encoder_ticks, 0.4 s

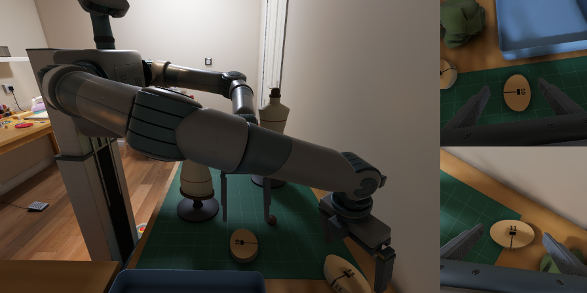R joints 89 37 -113 56 -74 53 -12, 818 -378 71, 26 13 -96, 45 -89 0, 128. L joints 85 -6 -102 79 -95 45 3, 565 -304 110, 5 -53 -84, -99 -11 1, 104. Torso joints 698. Base. Camera 563 -780 528, -13 91 -40, 99 13 -2
3059,2465,762,2680,1211,2654,1913,128,3011,1976,887,2944,971,2564,2082,104,698,0,0,2048

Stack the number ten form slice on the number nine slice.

3060,2465,761,2681,1210,2654,1914,128,2959,1970,875,2900,987,2527,1973,104,698,0,0,2048
